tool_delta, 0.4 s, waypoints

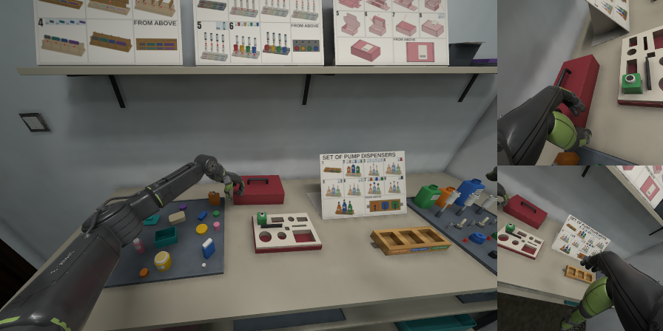R 383 142 157, 0 100 -1, 17 1 99, 96, tips 15 -12 123, 21 106 124, 4 106 125, -13 107 122, -28 104 102. L -62 487 567, 0 100 1, -75 1 -67, 33, tips 15 -23 124, 23 -72 125, 6 -71 125, -10 -40 66, -21 -39 59. Base. Head 10 30. Camera 606, 0 51 86, 100 0 0

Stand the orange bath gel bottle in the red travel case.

R500500500499500500500t500500500i500500500r500500500 L401531506500500444498t500501500i501500500m500500500r500500501l500500500 B500500500
